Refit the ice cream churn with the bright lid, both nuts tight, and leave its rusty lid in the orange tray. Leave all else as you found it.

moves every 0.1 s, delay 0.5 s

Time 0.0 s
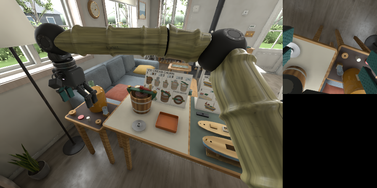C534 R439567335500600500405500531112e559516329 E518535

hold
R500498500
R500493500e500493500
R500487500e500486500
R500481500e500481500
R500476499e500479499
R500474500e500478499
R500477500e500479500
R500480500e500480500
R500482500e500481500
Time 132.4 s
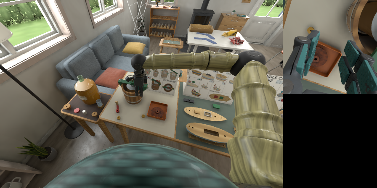C549 R501637369500600501508499600045e619565350 E501549

R503549494500494500500e498526499
R501536497e498519499
R500521498e499513499
R499510499
hold
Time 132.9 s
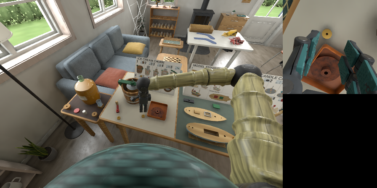C549 R506665358500600500494500600045e623581347 E501549

hold
hold
R500506500
R500514500
R500519500
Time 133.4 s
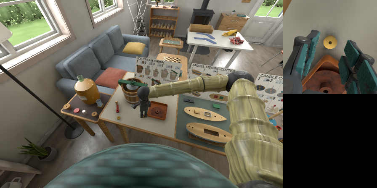C549 R507676357500600500491500600045e622587347 E501549

R500519500500499500500
R500516499
R500511500
R500506500
hold
hold
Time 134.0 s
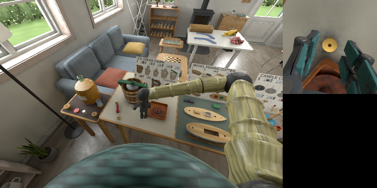C549 R507682357500600500491500600045e621590347 E501549

hold
R500500500500500500460
R500500500500500500460
R500500500500500500460
R500500500500500500469
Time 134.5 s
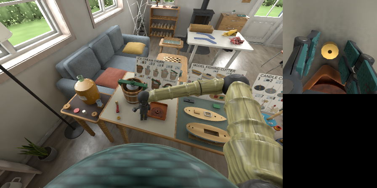C549 R507687357500600500490500600045e620592347 E501549

hold
hold
hold
hold
R500491500e502498499
R500480500500499500500e502490500
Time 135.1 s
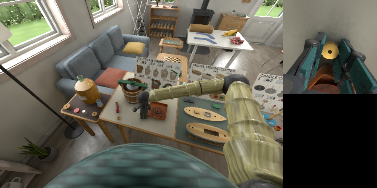C549 R507687357500600500490500600024e621592347 E501549

R500464500500491499500e503477502
R499451501500481499500e504470502
R499444505500468500500e504463501
R499444508500457500500e502460501
R500446513500453499500
R500449518499453499500e499466500
R500452524499454499500e500471499
